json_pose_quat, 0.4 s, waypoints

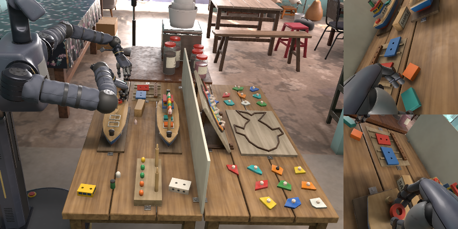R 429 184 86, 0 0 -100, 81 58 0, 25, tips 15 27 124, 24 66 125, 6 68 125, -10 40 64, -21 39 58. L 447 567 44, 0 0 -100, -56 83 0, 54, tips 15 -12 125, 24 -81 125, 6 -82 125, -10 -41 66, -22 -39 60. Camera 467 -1463 914, 13 87 -48, 99 -11 6
{"right": {"position": [0.429, 0.184, 0.086], "rotation": [0.000, 0.459, 0.889, 0.001], "gripper": 0.025, "thumb": [0.015, 0.027, 0.124], "index": [0.024, 0.066, 0.125], "middle": [0.006, 0.068, 0.125], "ring": [-0.010, 0.040, 0.064], "little": [-0.021, 0.039, 0.058]}, "left": {"position": [0.447, 0.567, 0.044], "rotation": [0.002, -0.291, 0.957, -0.001], "gripper": 0.054, "thumb": [0.015, -0.012, 0.125], "index": [0.024, -0.081, 0.125], "middle": [0.006, -0.082, 0.125], "ring": [-0.010, -0.041, 0.066], "little": [-0.022, -0.039, 0.060]}}

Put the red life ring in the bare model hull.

{"right": {"position": [0.428, 0.212, 0.103], "rotation": [0.001, 0.458, 0.889, 0.001], "gripper": 0.009, "thumb": [0.016, 0.042, 0.119], "index": [0.023, 0.058, 0.123], "middle": [0.006, 0.058, 0.122], "ring": [-0.010, 0.041, 0.059], "little": [-0.020, 0.039, 0.054]}, "left": {"gripper": 0.055, "thumb": [0.015, -0.013, 0.125], "index": [0.024, -0.082, 0.125], "little": [-0.021, -0.039, 0.059]}}
